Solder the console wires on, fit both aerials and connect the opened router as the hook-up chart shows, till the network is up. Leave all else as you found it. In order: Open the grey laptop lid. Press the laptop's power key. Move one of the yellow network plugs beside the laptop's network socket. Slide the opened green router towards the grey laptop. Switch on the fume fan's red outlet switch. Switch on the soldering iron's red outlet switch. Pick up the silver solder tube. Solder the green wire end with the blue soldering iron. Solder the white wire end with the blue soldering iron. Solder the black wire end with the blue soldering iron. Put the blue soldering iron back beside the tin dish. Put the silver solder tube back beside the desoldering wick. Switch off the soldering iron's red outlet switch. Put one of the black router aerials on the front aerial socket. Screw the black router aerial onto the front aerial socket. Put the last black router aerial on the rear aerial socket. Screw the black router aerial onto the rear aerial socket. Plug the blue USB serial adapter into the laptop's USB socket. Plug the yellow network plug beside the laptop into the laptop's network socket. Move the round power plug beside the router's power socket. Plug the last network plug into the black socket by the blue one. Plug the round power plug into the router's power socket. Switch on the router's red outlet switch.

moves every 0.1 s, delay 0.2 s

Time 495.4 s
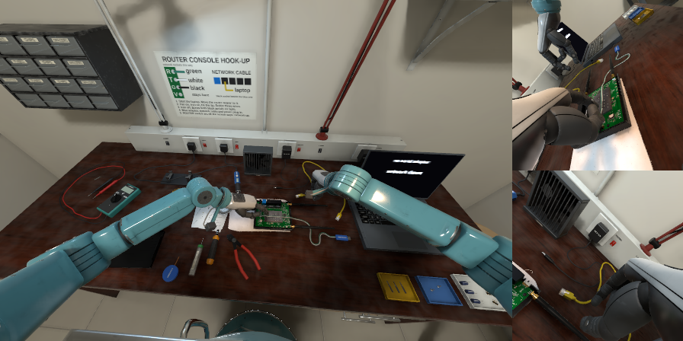C546 R554622339500600502504498600010t515529624i515564625m506544574e609577266 L495639325513599504405514471000t533422595i528390621m505460564e411591273 E503547

L500501500
hold
L500502500
L501502500
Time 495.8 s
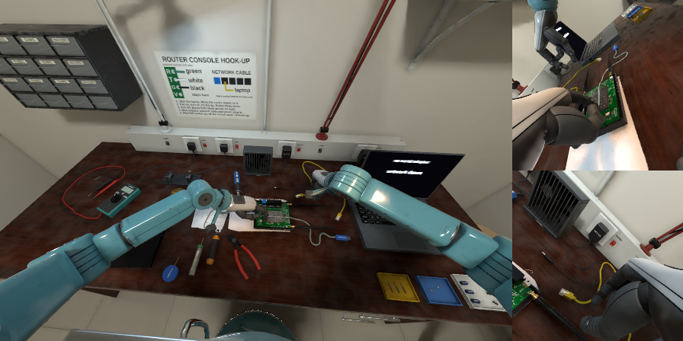C546 R554622339500600502504498600010t515529624i515564625m506544574e609577266 L495640325513599504405514471000t533422595i528390621m505460564e411591273 E503547

hold
hold
hold
Li501500501
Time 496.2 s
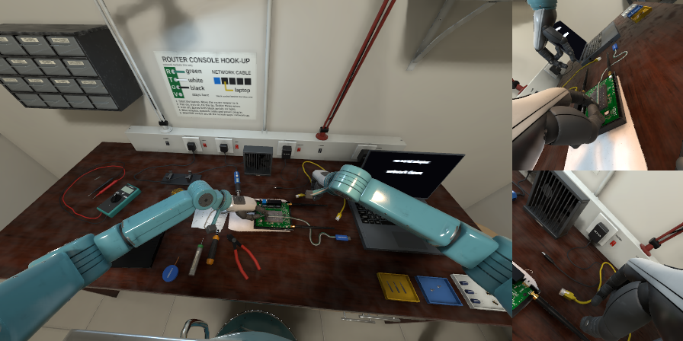C546 R554622339500600502504498600010t515529624i515564625m506544574e609577266 L496640325514599504405514471000t533422595i528390621m505460564e411591273 E503547

hold
hold
hold
hold
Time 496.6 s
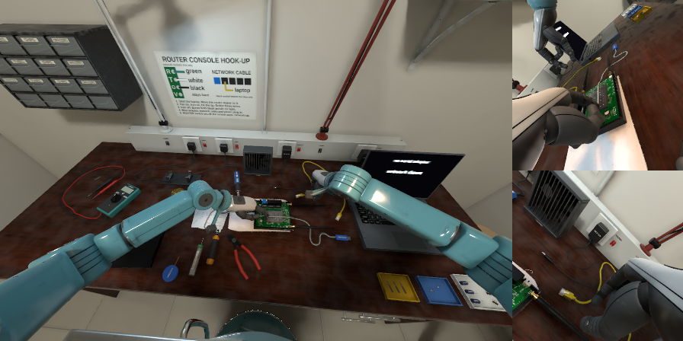C546 R554622339500600502504498600010t515529624i515564625m506544574e609577266 L496640325514599504405514471000t533422595i529390622m505460564e411591273 E503547

hold
L501500500
L502500500i500500499
hold
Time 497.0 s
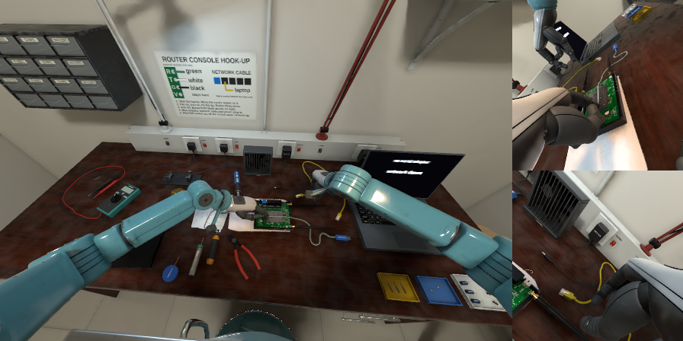C546 R554622339500600502504498600010t515529624i515564625m506544574e609577266 L496640325514599504405514471000t533422595i529390622m505460564e411591273 E503547

hold
hold
hold
hold
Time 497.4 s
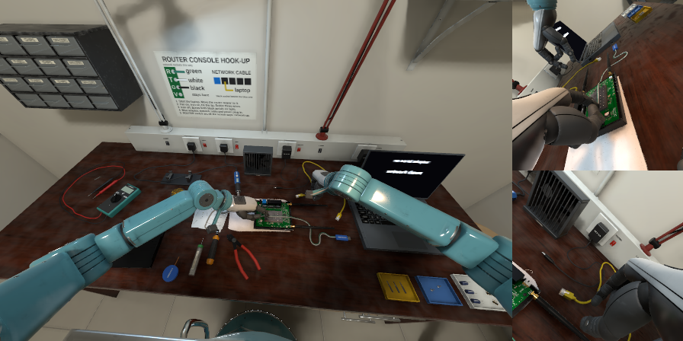C546 R554622339500600502504498600010t515529624i515564625m506544574e609577266 L496640325514599504405514471000t533422595i529390621m505460564e411591273 E503547

Li499500500
hold
hold
hold
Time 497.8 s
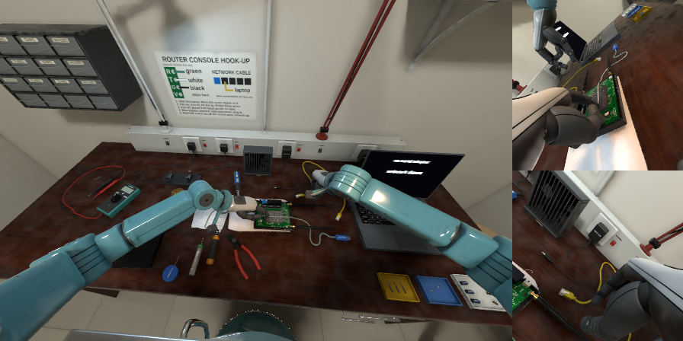C546 R554622339500600502504498600010t515529624i515564625m506544574e609577266 L496640325514599504405514471000t533422595i529390621m505460564e411591273 E503547

hold
Li500500501
Li501500501
L500499500
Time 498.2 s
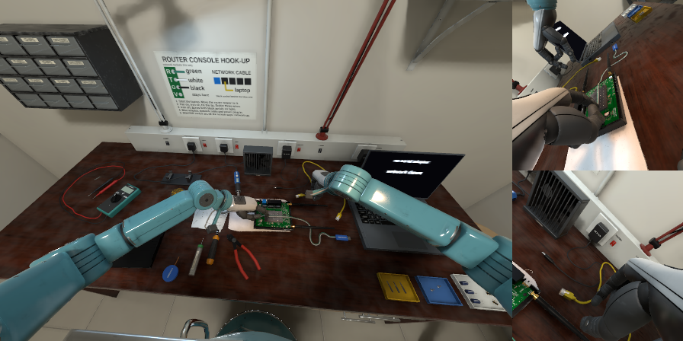C546 R554622339500600502504498600010t515529624i515564625m506544574e609577266 L496640325514599504405514471000t533422595i528390621m505460564e411591273 E503547

L500496500
L501491502
L502485504
L502479507
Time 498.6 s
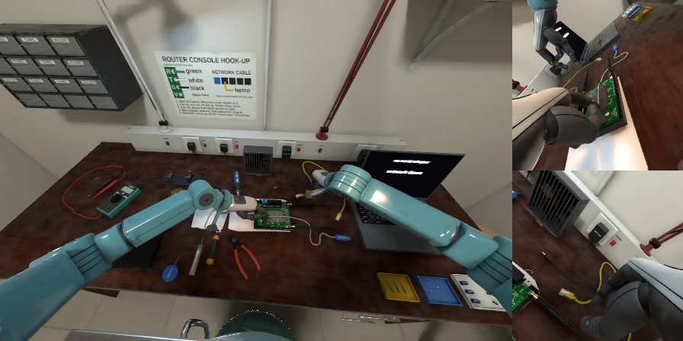C546 R554622339500600502504498600010t515529624i515564625m506544574e609577266 L496639325514599504405514471000t533422595i529390622m505460564e411590273 E503547

L503474509i500500499
L503474509
L503478507
L502486504
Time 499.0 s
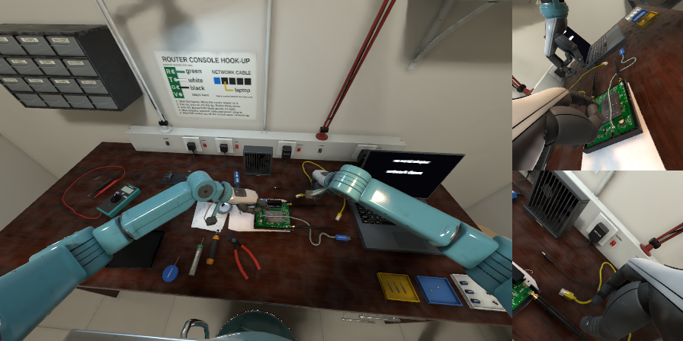C546 R554622339500600502504498600010t515529624i515564625m506544574e609577266 L497630328513599504405514471000t533422595i529391622m505460564e412587277 E503547

hold
hold
hold
hold
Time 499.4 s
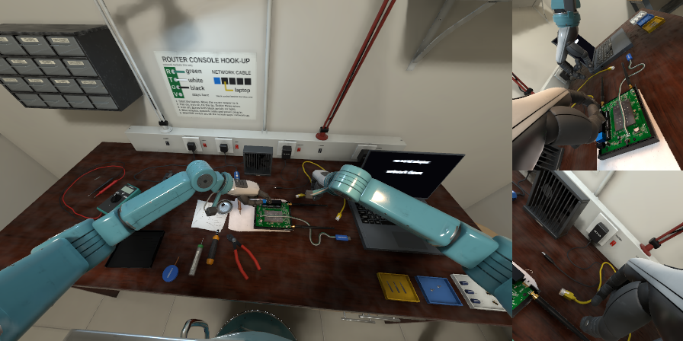C546 R554622339500600502504498600010t515529624i515564625m506544574e609577266 L498625330513599504405514471000t533422595i529390621m505460564e412586279 E503547

hold
hold
hold
hold
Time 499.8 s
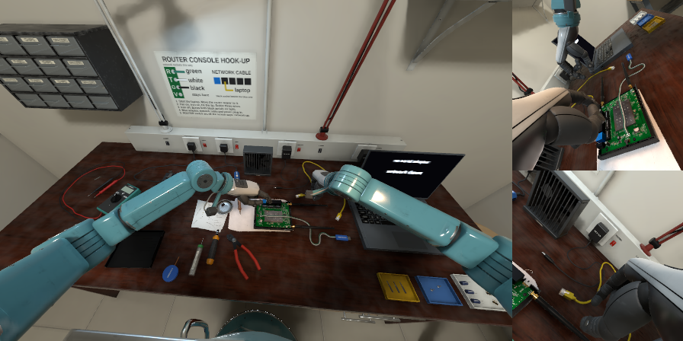C546 R554622339500600502504498600010t515529624i515564625m506544574e609577266 L498625330513599504405514471000t533422595i529390621m505460564e412586279 E503547

hold
hold
hold
hold
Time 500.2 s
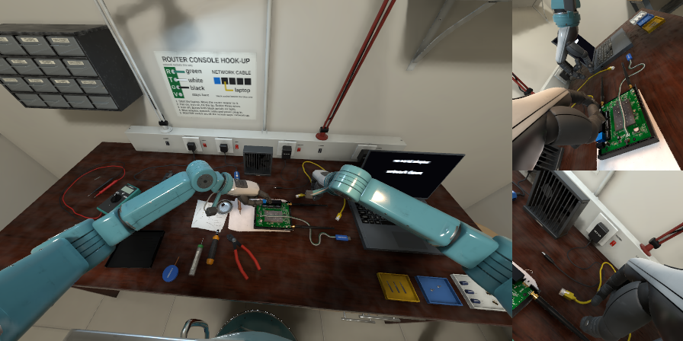C546 R554622339500600502504498600010t515529624i515564625m506544574e609577266 L498625330513599504405514471000t533422595i529390621m505460564e412586279 E503547

hold
hold
hold
hold
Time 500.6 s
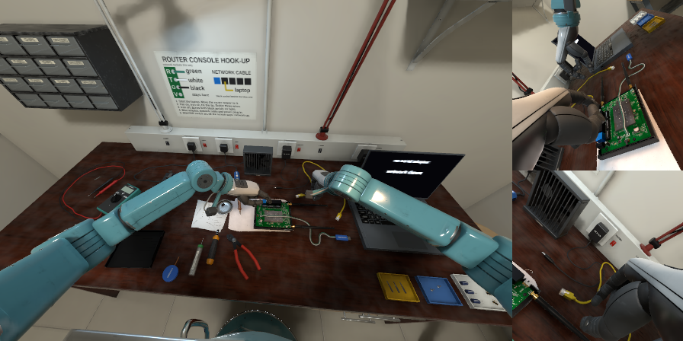C546 R554622339500600502504498600010t515529624i515564625m506544574e609577266 L498625330513599504405514471000t533422595i529390621m505460564e412586279 E503547

hold
hold
hold
hold
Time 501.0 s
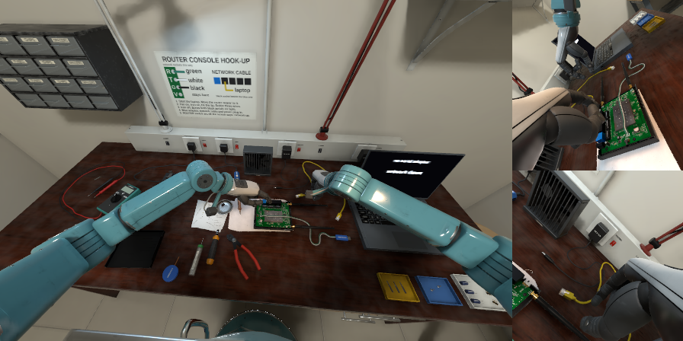C546 R554622339500600502504498600010t515529624i515564625m506544574e609577266 L498625330513599504405514471000t533422595i529390621m505460564e412586279 E503547

hold
hold
hold
hold
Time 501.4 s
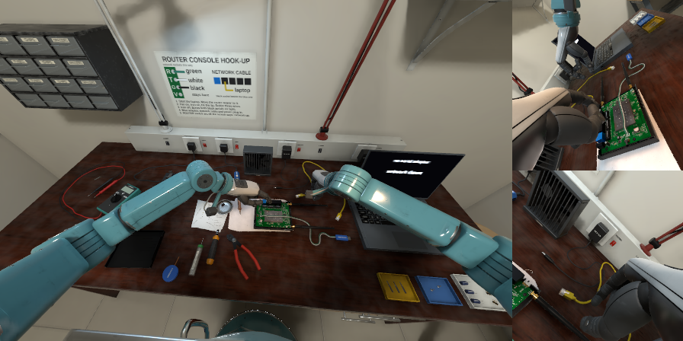C546 R554622339500600502504498600010t515529624i515564625m506544574e609577266 L498625330513599504405514471000t533422595i529390621m505460564e412586279 E503547

hold
hold
hold
hold
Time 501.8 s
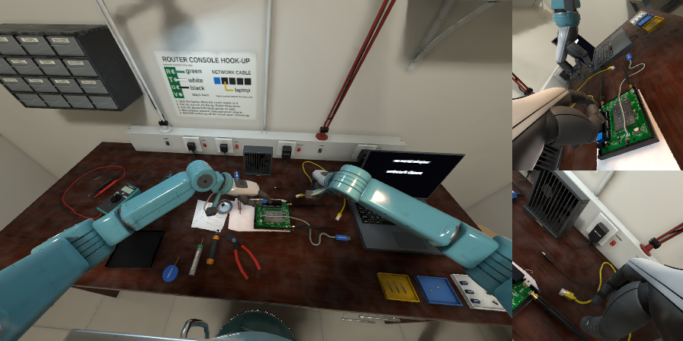C546 R554622339500600502504498600010t515529624i515564625m506544574e609577266 L498625330513599504405514471000t533422595i529390621m505460564e412586279 E503547

hold
hold
hold
hold
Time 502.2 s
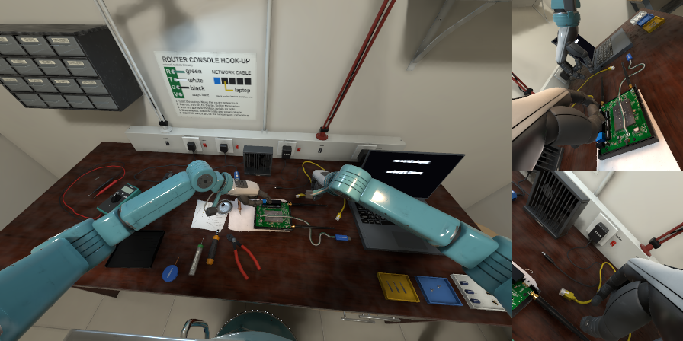C546 R554622339500600502504498600010t515529624i515564625m506544574e609577266 L498625330513599504405514471000t533422595i529390621m505460564e412586279 E503547

hold
hold
hold
hold
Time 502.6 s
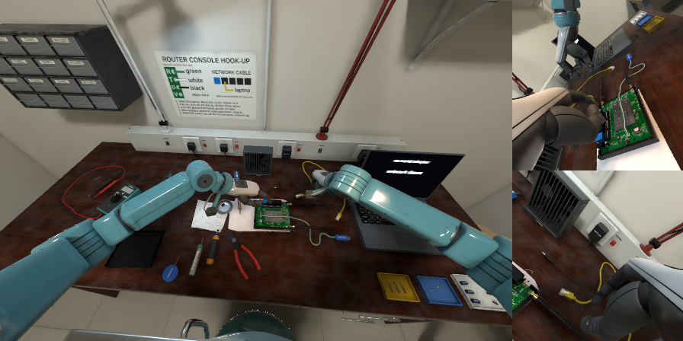C546 R554622339500600502504498600010t515529624i515564625m506544574e609577266 L498625330513599504405514471000t533422595i529390621m505460564e412586279 E503547

hold
hold
hold
hold
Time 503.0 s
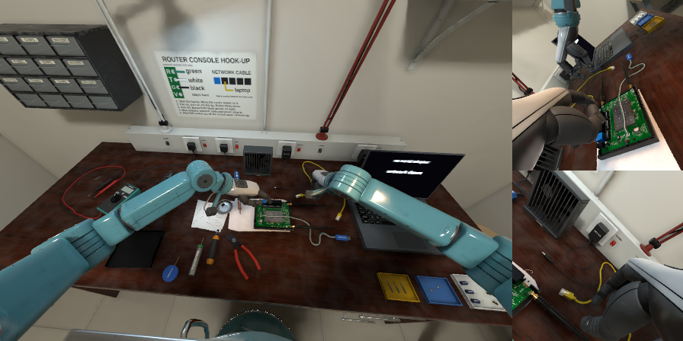C546 R554622339500600502504498600010t515529624i515564625m506544574e609577266 L498625330513599504405514471000t533422595i529390621m505460564e412586279 E503547

hold
hold
Lt500502502i499500500
Lt499515515i496501501m500500502
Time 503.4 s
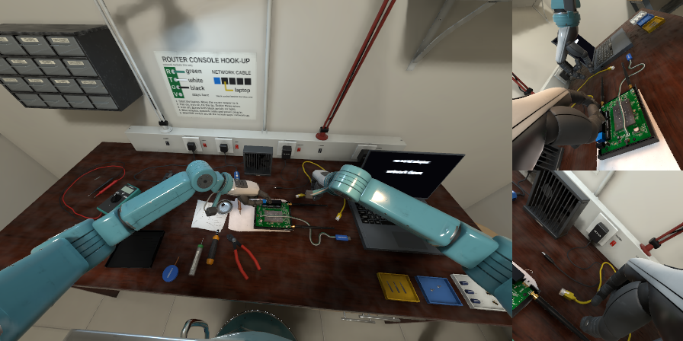C546 R554622339500600502504498600010t515529624i515564625m506544574e609577266 L498625330513599504405514471000t533422595i529390621m505460564e412586279 E503547

Lt494547531i491502502m501499505
Lt488574529i489504503m501498507
Lt487569516m501499506
Lt487550500i494503501m500497506
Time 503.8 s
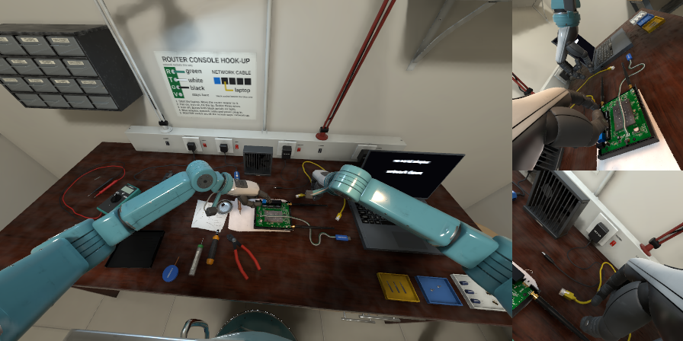C546 R554622339500600502504498600010t515529624i515564625m506544574e609577266 L498625330513599504405514471007t530447617i523391622m506459567e412586279 E503547

Lt492526495m500498504
hold
hold
hold
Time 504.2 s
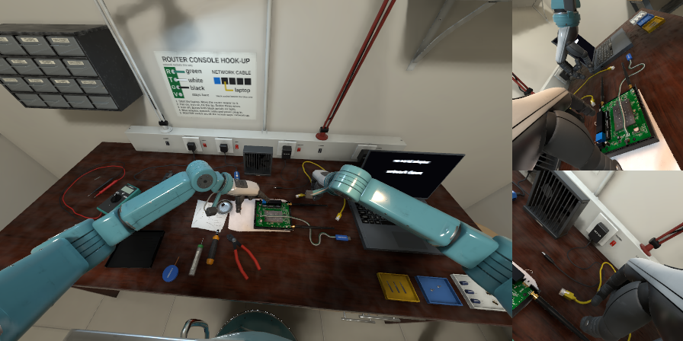C546 R554622339500600502504498600010t515529624i515564625m506544574e609577266 L498625330513599504405514471068t516509624i515394624m506457574e412586279 E503547

Rt500498500i500504501
Rt500488502i499515503
Rt499473502i499529502
Rt500465499i500533498
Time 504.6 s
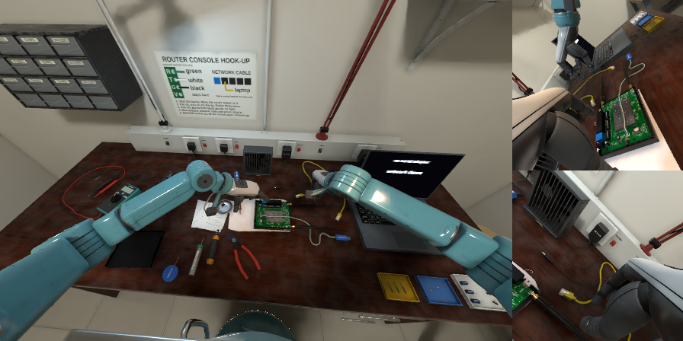C546 R554622339500600502504498600011t515528624i515566626m506544574e609577266 L498625330513599504405514471072t515512623i515394624m506456574e412586279 E503547

Rt500469497i501527496
hold
hold
hold
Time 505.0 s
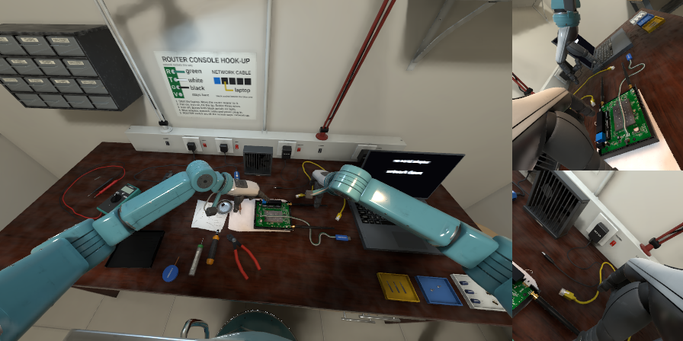C546 R554622339500600502504498600064t515493624i515600626m506544574e609577266 L498625330513599504405514471072t515512623i515394624m506456574e412586279 E503547

hold
hold
R502500499t500502501i499498501 L500500500500499501500
R508500496t500512502i499493501 L499500498499492501500t500494502i500506502
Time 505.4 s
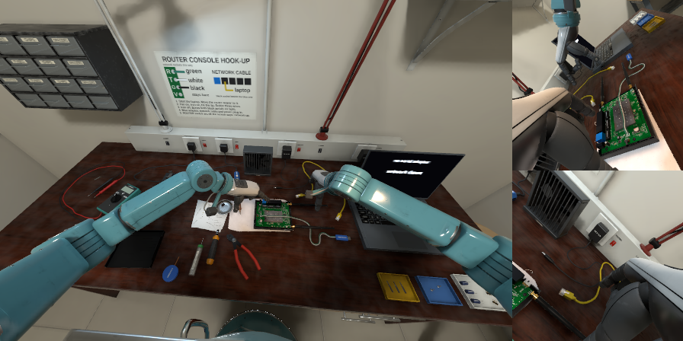C546 R554622339500600502504498600071t515488623i515604624m506544574e609577266 L498625330513599504405514471072t515512623i515394624m506456574e412586279 E503547

R515501492t501516501i500488501 L497501495498484501500t500489502i500511502
R525501486t500514499i500488498 L495502492498476502500t500489501i500512501
R532501481500501500500t500510494i500489493 L495502491497471503500t500489500i500511498
R538502478499501500500t500509488i500489485 L495501491497469503500t500492496i500510492
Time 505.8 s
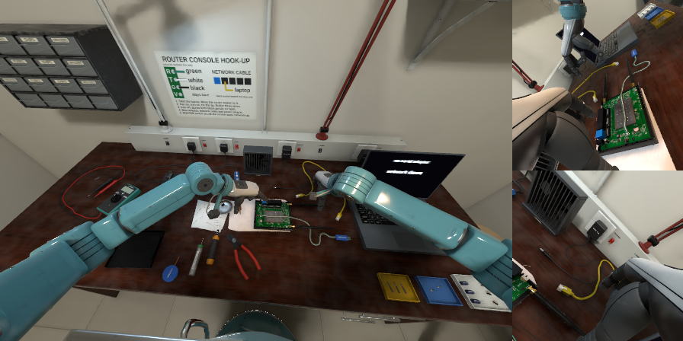C547 R558622337500600502504498600053t515500625i515594626m506544574e614575261 L497625328511599504411512456060t515505625i515403626m506456574e411589275 E503547

R541502476t501511484i501489484 L495502492497468503500t500491491i500512485
R543502476t501510487i501490489 L494502492498468502500t501487483i501511484
R542502476499501500500t501512493i502490496e526471468 L494502491498468503500i501510489
R538501478t500510497i501491499 L494502491497468503500t501489490i502510496
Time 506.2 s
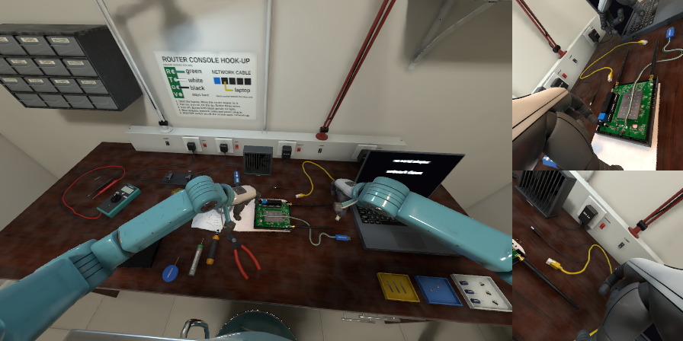C546 R574623327500600502505498600032t516513611i516578610m506544574e626568248 L494626325506600503439506421040t516492620i515419615m506456574e415596268 E503547

R533501481t501505499i501495500 L495502491497469503500t500494497i500500499
R525501486499500500500i500497500 L496502493498475503500t500493498i501504498m500500499
R517501491t500499500i500498500 L497501494498482502500t500499499i500502500m500500501e516505498
R509501495t499500500 L498501497499490501500t500498499i500504500m500500501
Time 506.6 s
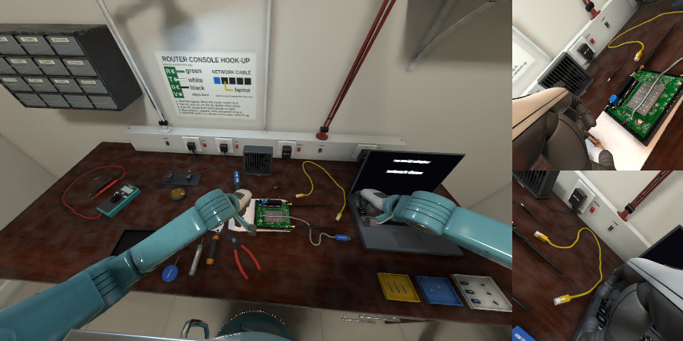C547 R590623318500600501506499600018t517523606i517569608m506544574e633557237 L491627321501600501480501402024t517480607i517427608m506456574e425602263 E503547

Rt500501500 Lt500499500i500502501m500500501
Rt500504499i501495498m500500499 Lt500498500
Rt500502500i500499500m501500500 Lt500497499i500504499m500500499
Rt500503499i500497499 Lt501489497i502512496m500500497
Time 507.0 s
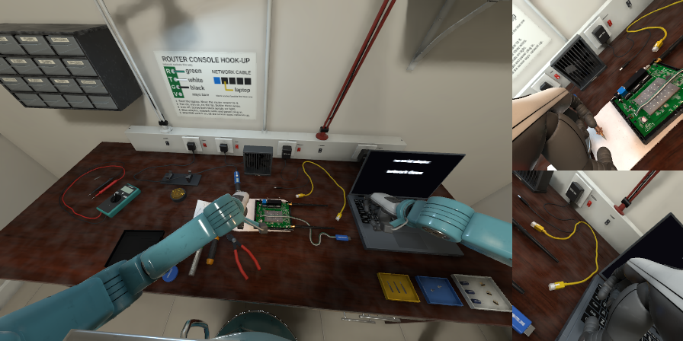C547 R593624316500600500506500600017t517524606i517568608m506544574e634555235 L491627320500600500492500400019t517478606i517430607m506456575e427603263 E503547

Rt500501501i499502501m500500501 Lt500498500i500502500m500500499
Ri500502500 Lt500501501i499496501m500500501 B497495500
B492484499
Ri500501500 Lt500503501m500500501 B487474499
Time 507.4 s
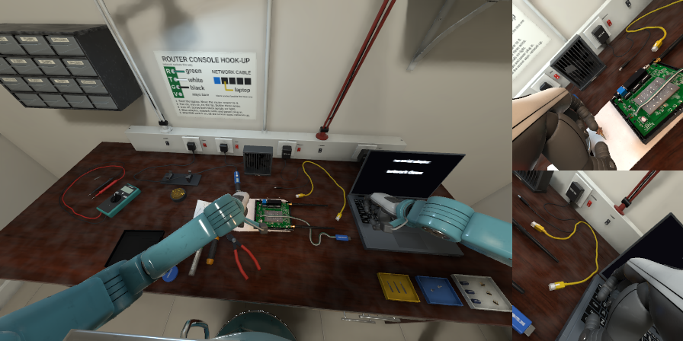C547 R593624316500600500506500600013t517527606i517566607m506544574e635555235 L491627320500600500492500400010t517471605i518436606m506456573e428603263 E503547

L503499499500500501500 B487473499
B491482499
B497492500
B501490500
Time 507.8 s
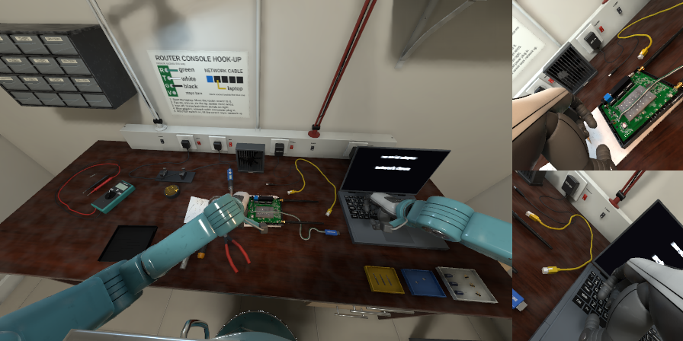C547 R594629312500600500507500600014t517527607i517568608m506544574e634560231 L492632317499600500491500400017t517475606i517430607m506456574e427608261 E503547

B501479500
B500466500
B499455500
B499447500
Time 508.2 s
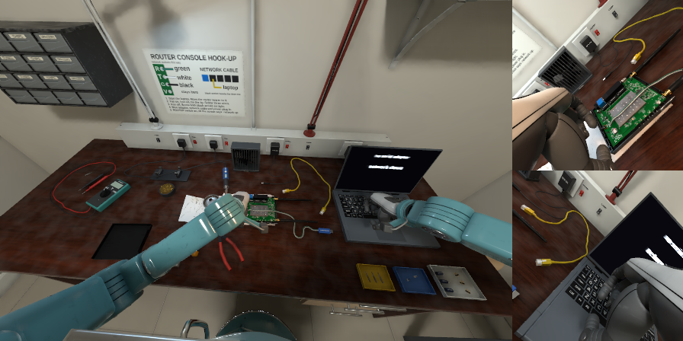C546 R596629318500600500507500600014t517527607i517568608m506544574e639560236 L494632323500600500491500400017t517475607i517430607m506456574e433608267 E503547

B499441500
B499438501
B499437501
B499438500
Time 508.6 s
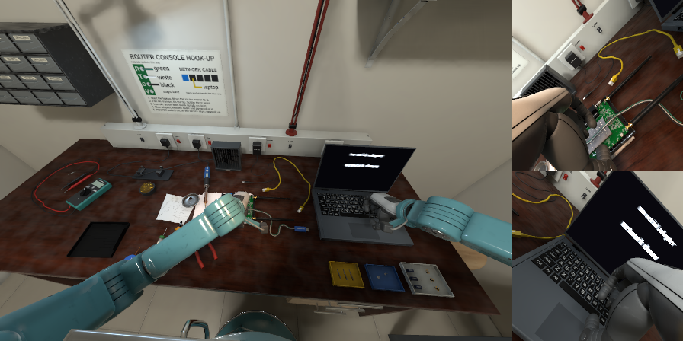C547 R600630315500600500507500600014t517527607i517568608m506544574e644561233 L498633319500600500491500400017t517475607i517430607m506456574e437609262 E503547

B499441500
B499447500
B499455500
B499465500
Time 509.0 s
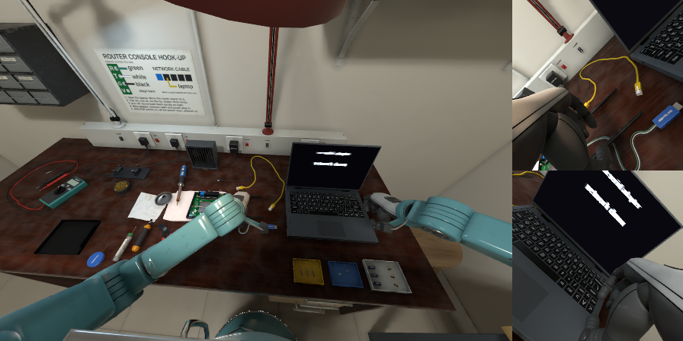C547 R597628318500600500505500600014t517527607i517568608m506544574e641559237 L495631321499600500493500400017t517475607i517430607m506456574e434607264 E503547

B499476500
B500487500
hold
hold
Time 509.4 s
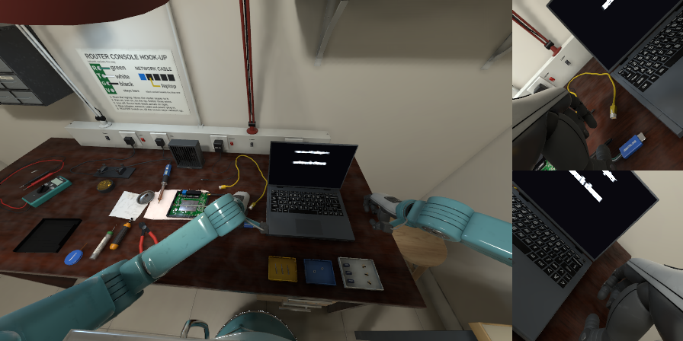C547 R592626321500600500506500600014t517527607i517568608m506544574e633557240 L490629324499600500492500400017t517475607i517430607m506456574e426605268 E503547

hold
hold
hold
hold
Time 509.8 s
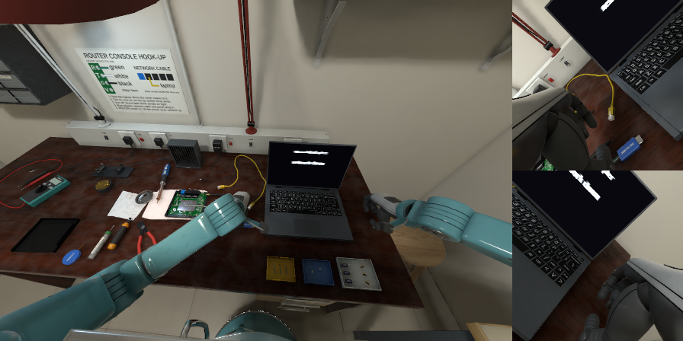C547 R592628317500600500506500600014t517527607i517568608m506544574e633559236 L489631320500600500492500400017t517475607i517430607m506456574e426607264 E503547

hold
hold
hold
hold
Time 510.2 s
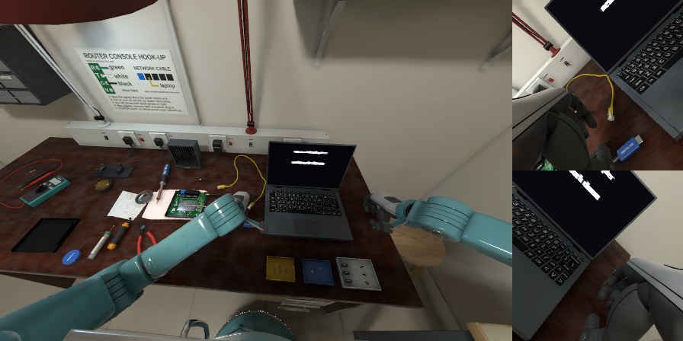C547 R592628317500600500506500600014t517527607i517568608m506544574e633559236 L489631320500600500492500400017t517475607i517430607m506456574e426607264 E503547

hold
hold
hold
hold
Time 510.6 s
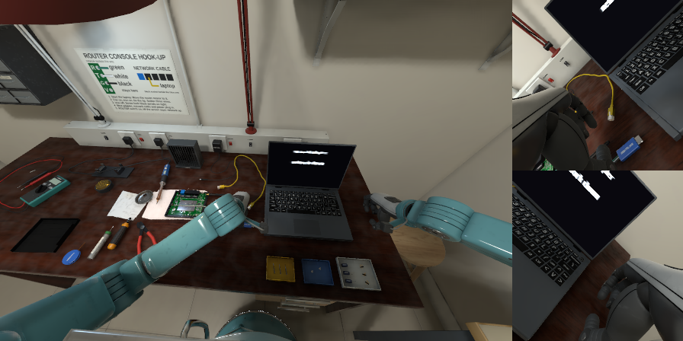C547 R591628317500600500506500600014t517527607i517568608m506544574e632559236 L489632320500600500492500400017t517475607i517430607m506456574e426607264 E503547

hold
hold
hold
hold
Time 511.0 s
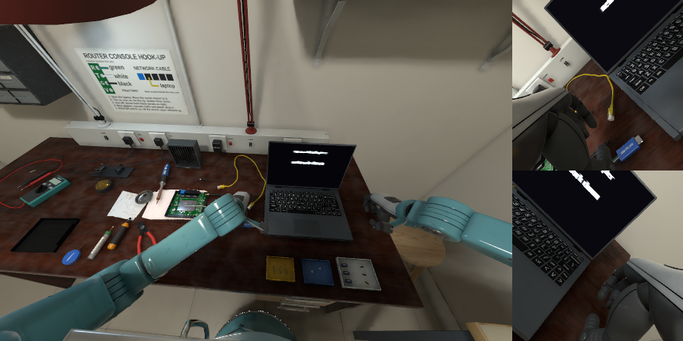C547 R591628317500600500506500600014t517527607i517568608m506544574e632559236 L489632320500600500492500400017t517475607i517430607m506456574e426607264 E503547

hold
hold
hold
hold
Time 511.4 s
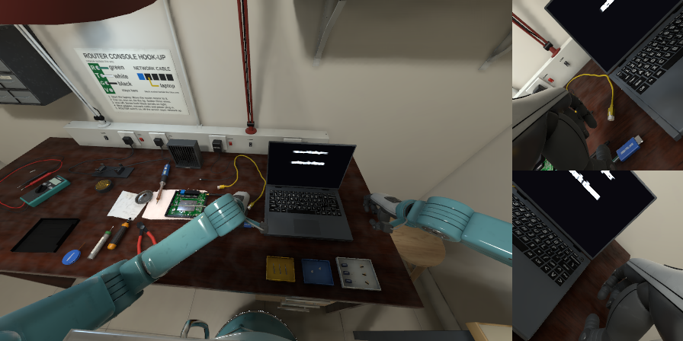C547 R591628317500600500506500600014t517527607i517568608m506544574e632559236 L489632320500600500492500400017t517475607i517430607m506456574e426607264 E503547

hold
hold
hold
hold
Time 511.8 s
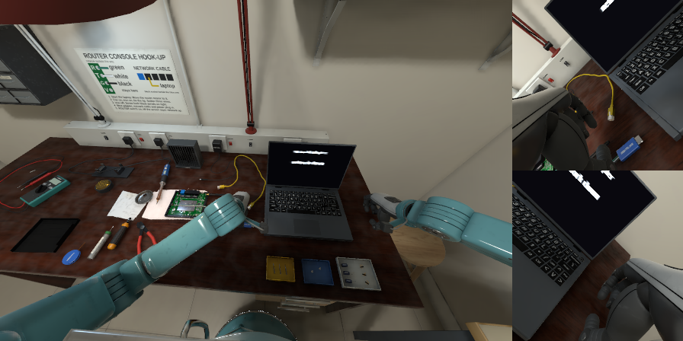C547 R591628317500600500506500600014t517527607i517568608m506544574e632559236 L489632320500600500492500400017t517475607i517430607m506456574e426607264 E503547

hold
hold
hold
hold
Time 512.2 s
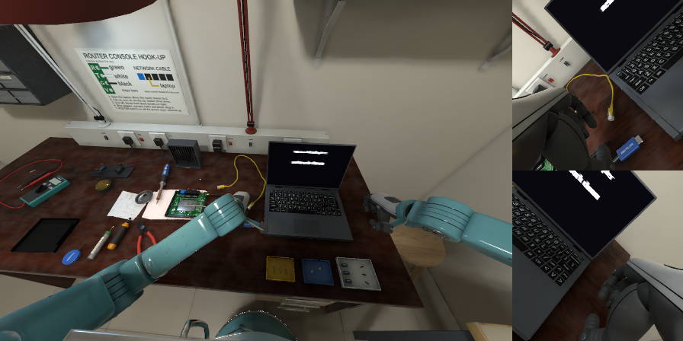C547 R591628317500600500506500600014t517527607i517568608m506544574e632559236 L489632320500600500492500400017t517475607i517430607m506456574e426607264 E503547

hold
hold
Rm500492499
hold
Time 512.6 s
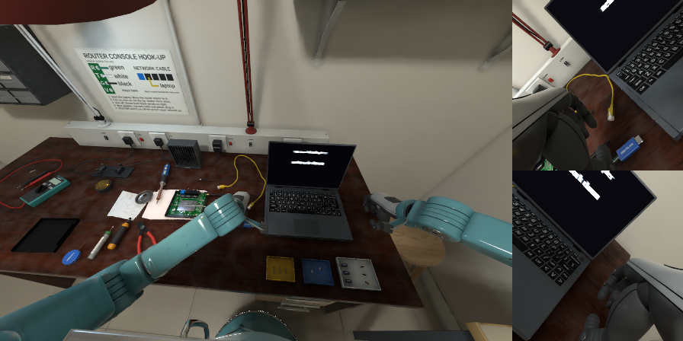C547 R591628317500600500506500600014t517527607i517568608m506544574e632559236 L489632320500600500492500400017t517475607i517430607m506456574e426607264 E503547

Rm500493500
Rm500497502
hold
hold
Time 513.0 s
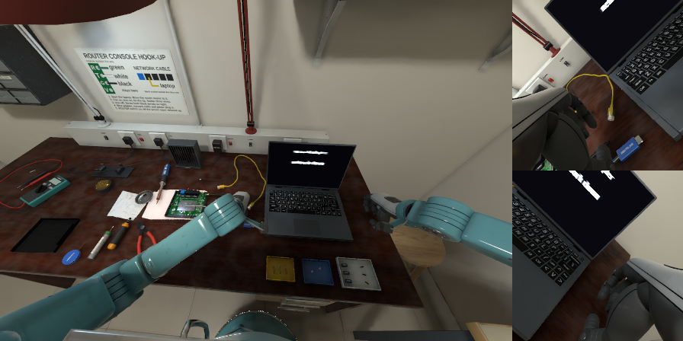C547 R591628317500600500506500600010t517526607i517568608m506536574e632559236 L489632320500600500492500400017t517475607i517430607m506456574e426607264 E503547

hold
hold
hold
hold
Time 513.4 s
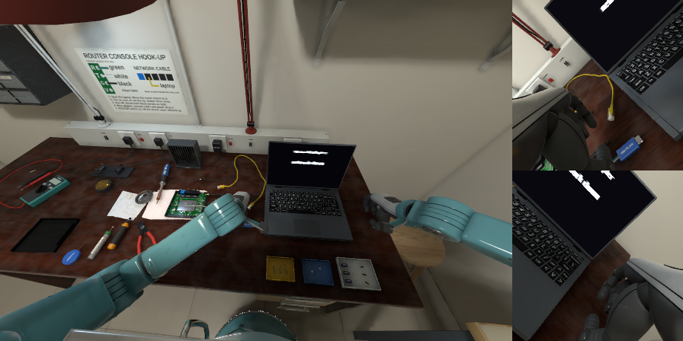C547 R591628317500600500506500600010t517526607i517568608m506535576e632559236 L489632320500600500492500400017t517475607i517430607m506456574e426607264 E503547

hold
hold
R500499500
hold
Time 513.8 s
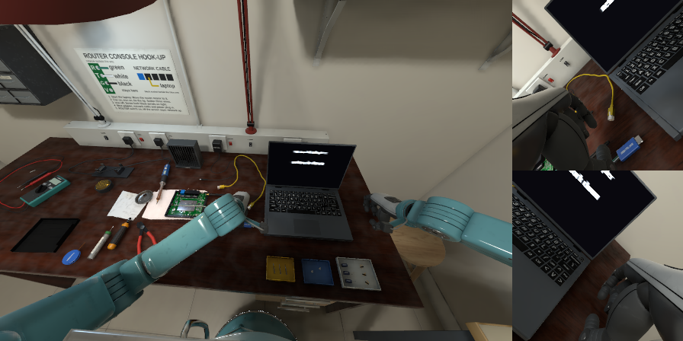C547 R591628317500600500506500600010t517526607i517568608m506535576e632559236 L489632320500600500492500400017t517475607i517430607m506456574e426607264 E503547

hold
hold
hold
hold
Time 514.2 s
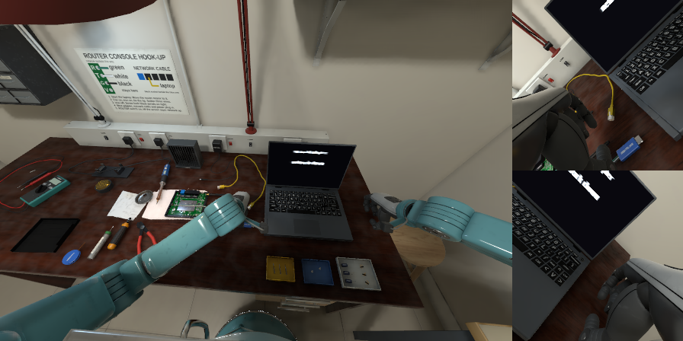C547 R591628317500600500506500600010t517526607i517568608m506535576e632559236 L489632320500600500492500400017t517475607i517430607m506456574e426607264 E503547

hold
hold
hold
hold
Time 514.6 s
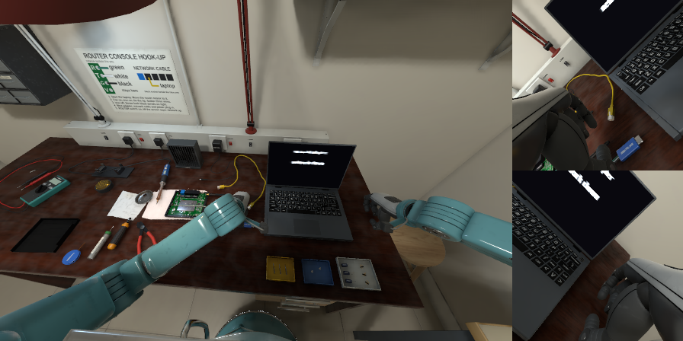C547 R591628317500600500506500600010t517526607i517568608m506535576e632559236 L489632320500600500492500400017t517475607i517430607m506456574e426607264 E503547

hold
hold
hold
hold
